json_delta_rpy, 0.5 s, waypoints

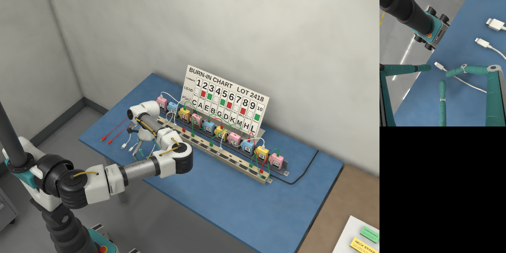R 452 -99 802, -36 -2 -93, 93 6 -36, 32, tips 0 -38 178, 12 7 167, -13 8 167. Base. Camera -272 -955 2300, 52 40 -75, 57 -82 -4

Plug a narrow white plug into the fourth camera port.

{"arm": {"position": {"x": -15.3, "y": 4.4, "z": -31.7}, "rotation": {"roll": -0.3, "pitch": 1.7, "yaw": 0.6}, "grip": 0.21, "thumb": {"thumb_x": 0.0, "thumb_y": -7.0, "thumb_z": 4.1}, "index": {"index_x": 0.3, "index_y": -0.2, "index_z": 0.3}, "middle": {"middle_x": 0.0, "middle_y": -0.1, "middle_z": -0.1}}}
